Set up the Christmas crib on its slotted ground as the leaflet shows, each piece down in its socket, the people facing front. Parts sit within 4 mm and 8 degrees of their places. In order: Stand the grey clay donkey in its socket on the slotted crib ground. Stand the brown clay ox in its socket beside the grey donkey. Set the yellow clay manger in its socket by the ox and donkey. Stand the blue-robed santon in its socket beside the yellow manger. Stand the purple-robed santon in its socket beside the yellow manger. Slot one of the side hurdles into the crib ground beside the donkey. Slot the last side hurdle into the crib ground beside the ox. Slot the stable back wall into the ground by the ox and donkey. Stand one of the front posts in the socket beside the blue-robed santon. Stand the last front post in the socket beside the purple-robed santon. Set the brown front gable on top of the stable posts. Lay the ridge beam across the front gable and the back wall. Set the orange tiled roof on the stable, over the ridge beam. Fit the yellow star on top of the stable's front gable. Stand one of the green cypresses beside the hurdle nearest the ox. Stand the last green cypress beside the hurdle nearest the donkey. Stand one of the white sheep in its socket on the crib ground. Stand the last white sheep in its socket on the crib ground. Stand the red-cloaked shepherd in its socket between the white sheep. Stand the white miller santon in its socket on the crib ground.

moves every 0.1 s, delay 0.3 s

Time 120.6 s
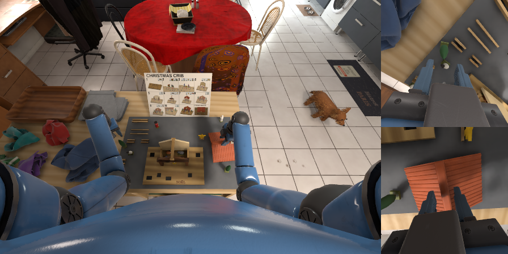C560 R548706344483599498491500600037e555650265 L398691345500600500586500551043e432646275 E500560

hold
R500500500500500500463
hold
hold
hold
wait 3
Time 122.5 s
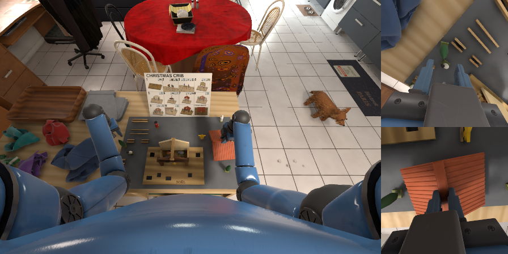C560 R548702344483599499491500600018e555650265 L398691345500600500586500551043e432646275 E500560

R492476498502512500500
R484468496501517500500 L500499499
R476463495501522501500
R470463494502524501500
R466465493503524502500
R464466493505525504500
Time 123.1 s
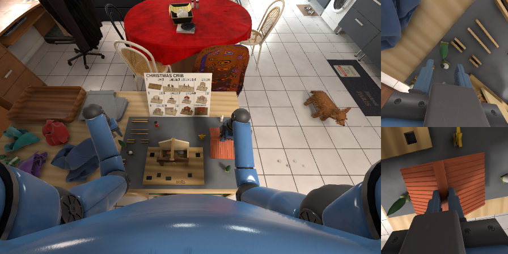C560 R544693344483599503508498600018e554650263 L398691345500600500586500551043e432646275 E500560

R463467493506525505500
R462470492505524506500
R459473491504524507500
R457479490502524508500
R456486489499524508500
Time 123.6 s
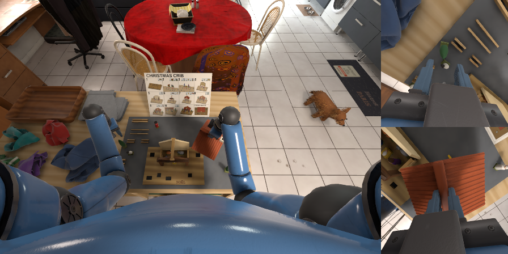C560 R526674340484597519553492584018e551651258 L398691345500600500586500551043e432646275 E500560

R454494488497524507500
R453501488495524505500
R453507487494524503500
R455511487493524502500
R462516488493522501500
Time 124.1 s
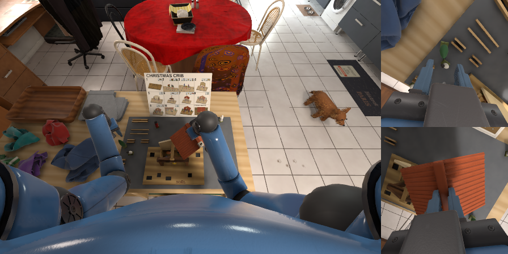C560 R502665335483594529586500551018e546651259 L398691345500600500586500551043e432646275 E500560

R471520490494519499500
R483520493494515497500
R494516496494511495500
R499508498496505496500
R500502499498501499500
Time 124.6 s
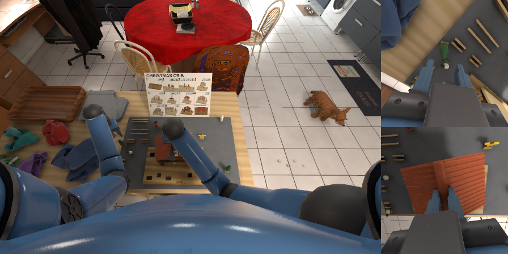C560 R479672328493597523599505509018e535648264 L398691345500600500586500551043e432646275 E500560

hold
hold
R500501499
R500503499501500500500
R500504500
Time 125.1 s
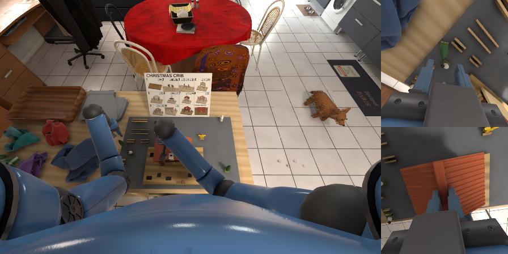C560 R477677327500599517600500499018e532647266 L398691345500600500586500551043e432646275 E500560

R500504500
R501504499
R500505499
R500505500
R500504500
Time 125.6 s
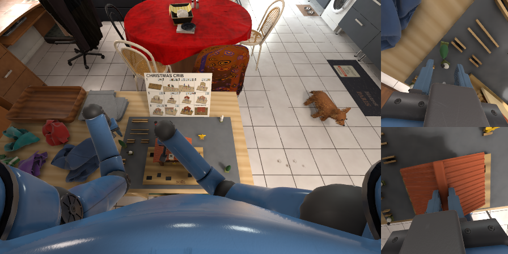C560 R477679327500598517600500499018e532647265 L398691345500600500586500551043e432646275 E500560

R501504500
R500504499
R500502499
hold
hold
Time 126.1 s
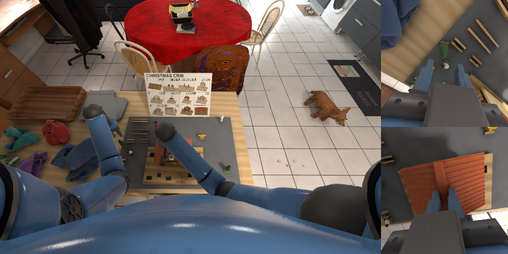C560 R477682327500598517600500499018e533647265 L398691345500600500586500551043e432646275 E500560

R500502500500500500510
R500502500500500500505
hold
R500502500
hold
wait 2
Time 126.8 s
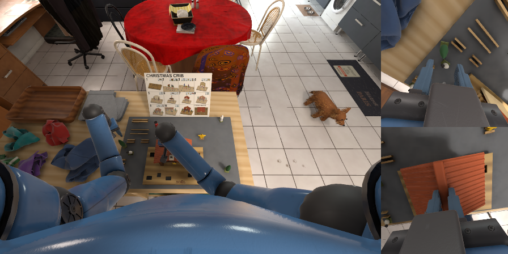C560 R477682327500598517600500499021e533647265 L398691345500600500586500551043e432646275 E500560

hold
R500494500
R500485500
R501482501
R503487502500498500500
R504492503500496500500
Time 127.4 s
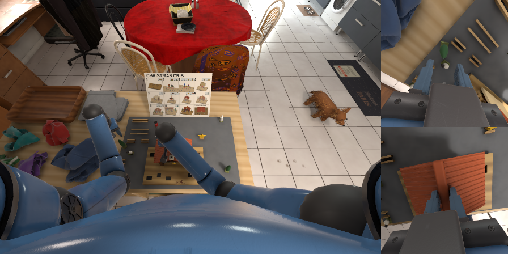C560 R477682327500598517600500499023e533647265 L398691345500600500586500551043e432646275 E500560

R504496503501495500500
R509498507501490500500
R517500514502481500500
R524502520503474501500
R529505523503469501500
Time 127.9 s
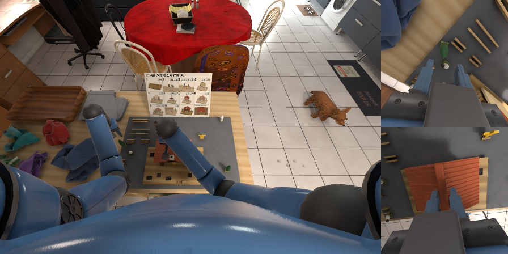C560 R479675328499598518600500504023e533647266 L398691345500600500586500551043e432646275 E500560

R531510525504466501500
R531514525504465502500
R530517525503465502500
R530521524503466503500
R530525523503467503500
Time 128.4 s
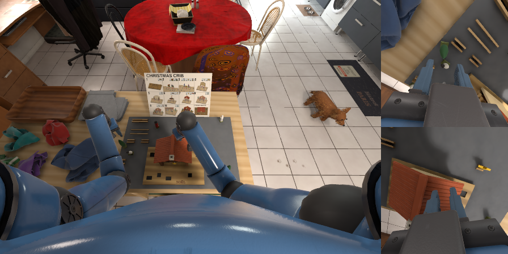C560 R492678339488597520585500552023e541649265 L398691345500600500586500551043e432646275 E500560

R529528522502467503500
R527529520502469503500
R525528518502473503500
R519525514501479502500
R512520508501487501500
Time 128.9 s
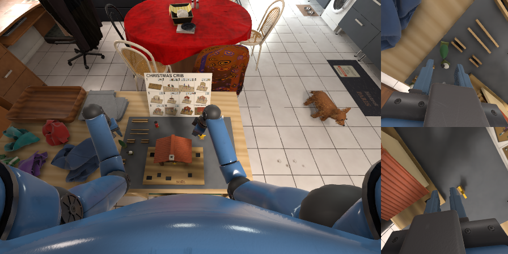C560 R509691352471595510536501593023e547648270 L398691345500600500586500551043e432646275 E500560

R506514503501493500500
R502505501
hold
hold
hold
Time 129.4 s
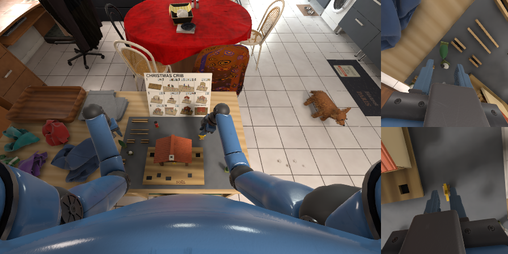C560 R518703358465594501502500600023e549645279 L398691345500600500586500551043e432646274 E500560

R500510499499502500500
R499520499499503500500
R499525500
R500526500
R501522500
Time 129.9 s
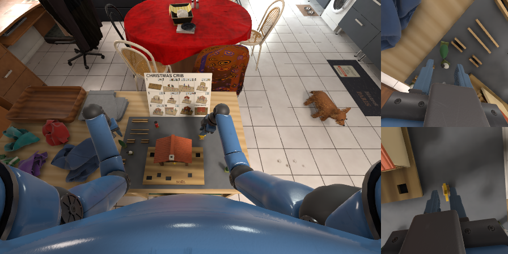C560 R518705359466594501503500600023e549645279 L398691345500600500586500551043e432646275 E500560

R500516500
R500508500
hold
hold
R500500499500500500478
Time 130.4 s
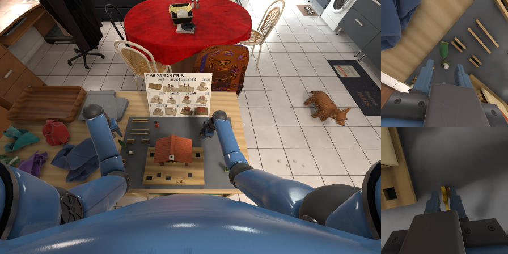C560 R518718358466594501505501600023e549645281 L398691345500600500586500551043e432646275 E500560

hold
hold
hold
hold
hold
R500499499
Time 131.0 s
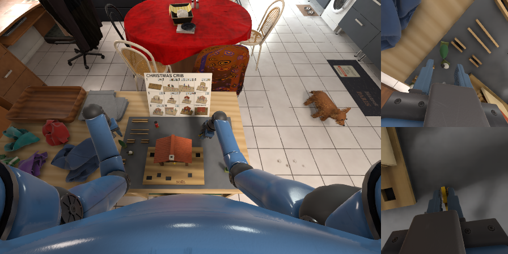C560 R518719358466594501505500600009e549645281 L398691345500600500586500551043e432646275 E500560

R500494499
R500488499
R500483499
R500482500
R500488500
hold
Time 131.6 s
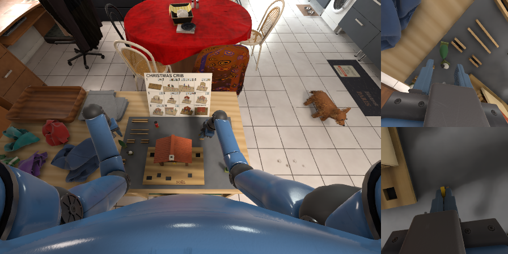C560 R518716358466594501504500600006e549645280 L398691345500600500586500551043e432646274 E500560

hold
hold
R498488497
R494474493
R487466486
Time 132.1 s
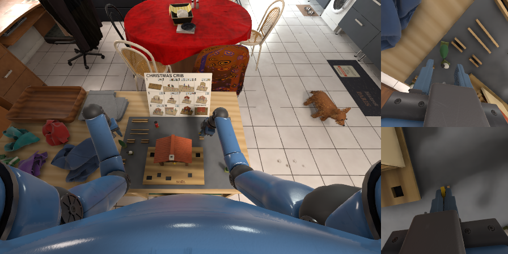C560 R518711358466594501505500600006e549645279 L398691345500600500586500551043e432646275 E500560

R481463479
R477463474500499500500
R474465471
R472467470
R471469468
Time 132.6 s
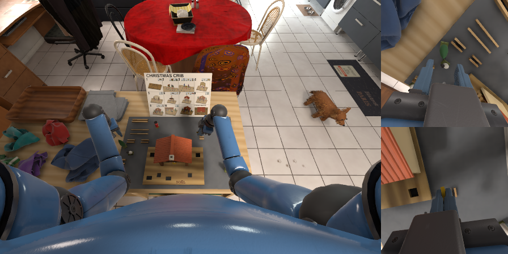C560 R513697353466594502505500600006e548647273 L398691345500600500586500551043e432646275 E500560

R470471467499499500500
R469474465
R468478464
R467482463500499501500
R467485464
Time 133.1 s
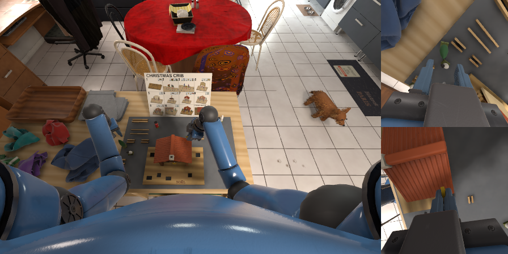C560 R497679336466594502504500600006e546649265 L398691345500600500586500551043e432646275 E500560

R470488467
R478495475499499500500
R486501484
R492504492
R497504496
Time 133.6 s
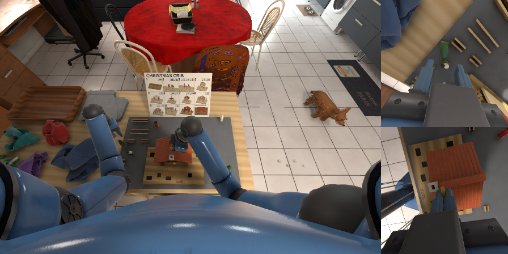C560 R480670317466594502503499600006e543650259 L398691345500600500586500551043e432646275 E500560

R499503499
hold
hold
hold
R500502499
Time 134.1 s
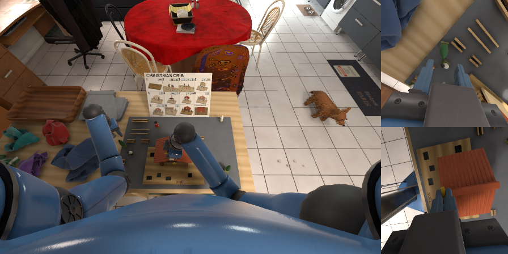C560 R475671312466594501502500600006e543650257 L398691345500600500586500551043e432646275 E500560

R501504499500499501500
R501505500
R501506500
R500507499
R500510499
R500512500
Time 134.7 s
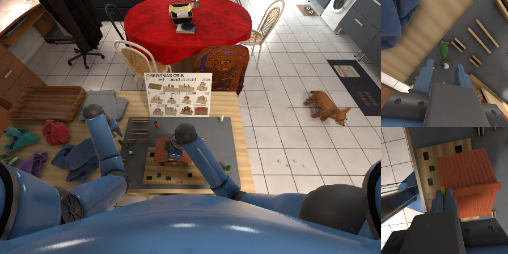C560 R475672312465594501501500600006e544651257 L398691345500600500586500551043e432646275 E500560

R501515500
hold
hold
hold
hold
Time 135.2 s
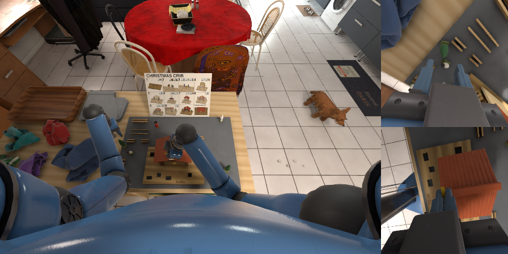C560 R475673313463593501501499600006e544651257 L397691346500600500586500551043e432646276 E500560

R500506500
R500499499
R499494500
R499491500
R500494499
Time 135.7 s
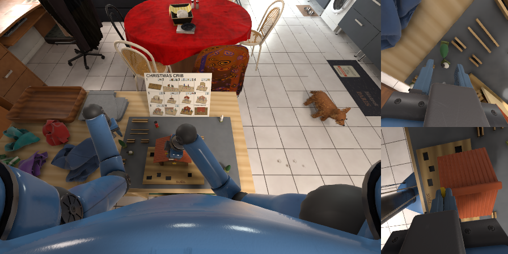C560 R476673313464593501501499600006e544651257 L397691346500600500586500551043e432646275 E500560

hold
R500499499
hold
hold
R499504501
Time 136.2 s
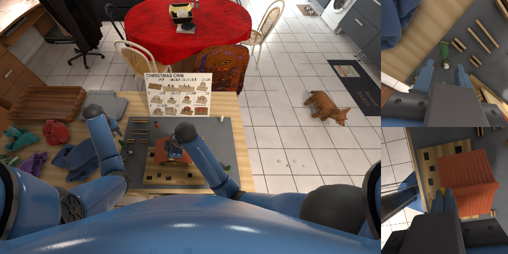C560 R476670312465594500501500600006e543650257 L398691345500600500586500551043e432646275 E500560

R499507501
R500507500
R501506500
R501506500
R501508500500500499500
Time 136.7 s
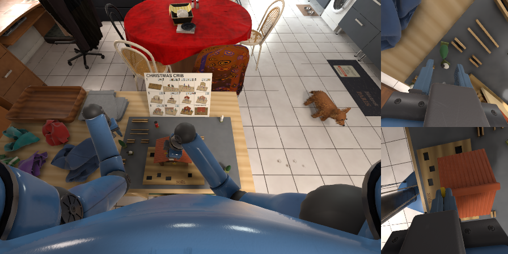C560 R475672312465594500501500600006e543650257 L398691345500600500586500551043e432646275 E500560

R501511500
R501513500
hold
R501513499
hold
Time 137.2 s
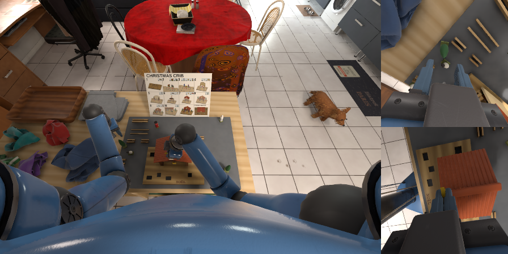C560 R475673313464593501501499600006e544651257 L398691346500600500586500551043e432646275 E500560

R501513500
R501512500
R500506500
R500500500
R500495500
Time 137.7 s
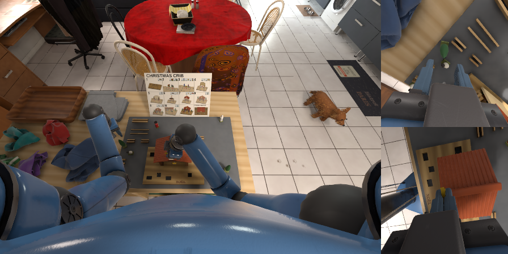C560 R475673313464593501501499600006e544651257 L398691346500600500586500551043e432646275 E500560

R500492500
R500493499
hold
hold
hold
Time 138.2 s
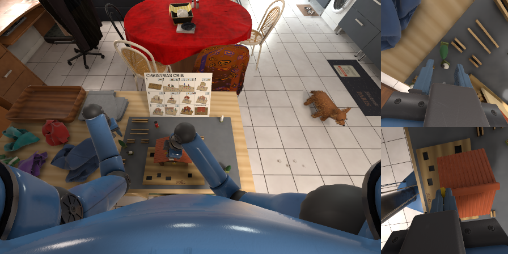C560 R475671312466594500501500600006e543650257 L398691345500600500586500551043e432646274 E500560

R500504501
R500508501
R500508500
R500506499
R501506499
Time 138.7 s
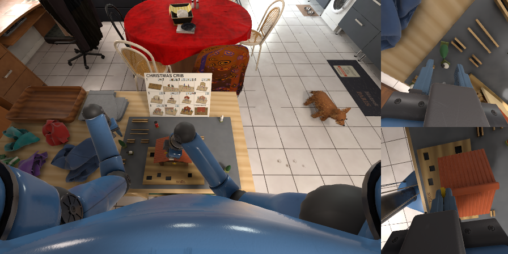C560 R475671312466594500501500600006e543650258 L398691345500600500586500551043e432646275 E500560

R501509500499500500500
R500511500
R500514500
hold
R501514499
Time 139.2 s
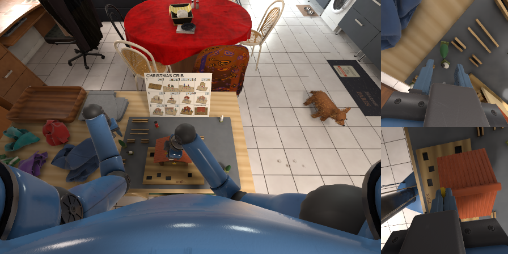C560 R475673313464593501501499600006e544651257 L398691346500600500586500551043e432646275 E500560

hold
hold
R501507499
R500500499
R499496500
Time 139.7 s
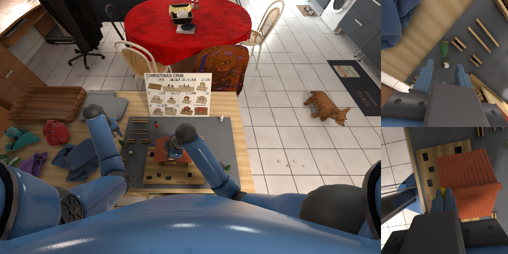C560 R475673313464593501501499600006e544651258 L397691346500600500586500551043e432646276 E500560

R500492500
hold
R500497499
hold
hold
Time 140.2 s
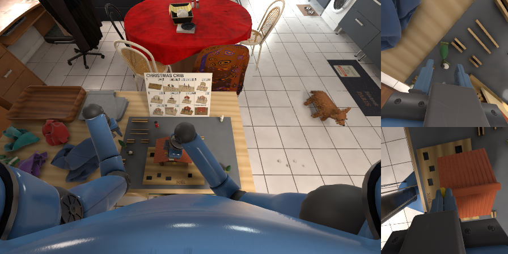C560 R475671312466594500501501600006e543650257 L398691345500600500586500551043e432646274 E500560

R501503501501500495500
R502505501501500490500
R501505500500500492500
R500505499
R501505499
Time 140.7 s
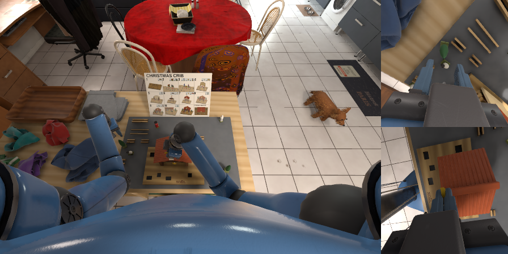C560 R475671312468595500501500600006e542650258 L398691345500600500586500551043e432646275 E500560

R501505499
R501508500
R501511500
R501513500
R501515500
